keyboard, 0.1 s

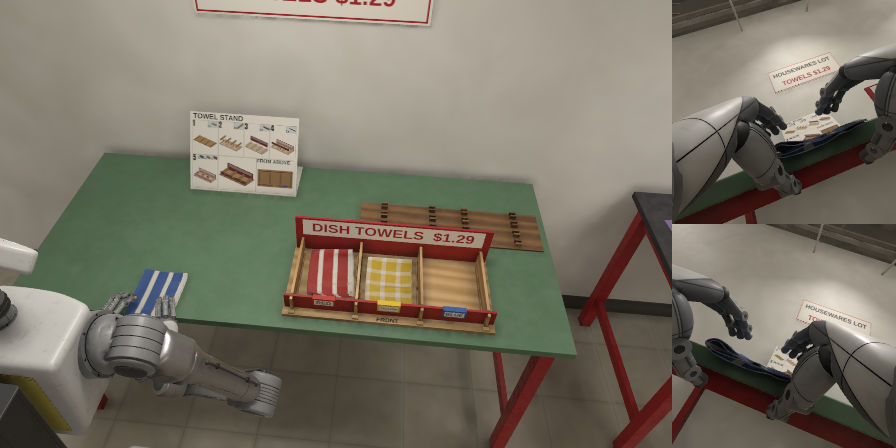R -520 1357 982, -26 39 88, 4 -91 42, 85, tips 10 0 134, 25 101 136, 6 102 135, -11 102 131. L -618 1358 992, 44 40 80, -5 90 -42, 82, tips 10 -1 134, 25 -100 136, 7 -100 135, -11 -101 131. Base. Camera 1363, 1 70 72, 100 -1 0

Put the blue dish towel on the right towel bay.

R> s1 x7 thumb 1 2 0 index 0 -2 0 middle 0 -1 0 ring 0 -2 0 L> x6 thumb 1 -1 0 index 0 2 0 middle 0 2 0 ring 0 1 0
